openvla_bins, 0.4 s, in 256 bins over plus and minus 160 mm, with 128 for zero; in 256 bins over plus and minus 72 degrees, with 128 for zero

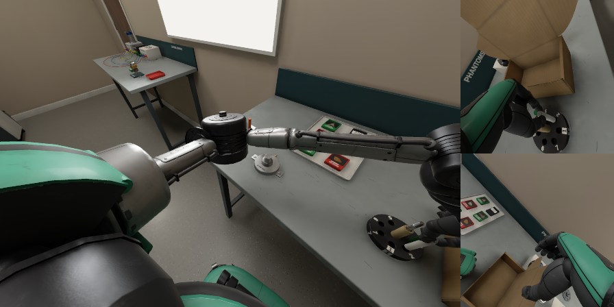R 498 -16 23, 7 69 72, 55 -63 55, 70, tips 15 4 125, 21 89 126, 4 89 125, -12 90 122, -27 88 109. L 391 164 292, 7 69 72, -96 -16 25, 1, tips 15 -35 124, 16 -57 126, 7 -45 63, -10 -42 56, -22 -42 51. Base. Head 33 40. Camera 1292, -7 -69 -72

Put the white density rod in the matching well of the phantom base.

128 128 128 128 128 128 187 128 128 128 128 128 128 128 128 128 128 128 128 128 128 128 130 132 133 127 130 126 1 128 128 128 128 128 128 128 128 128 128 128 128 128 128 128 128 128 128 128 128
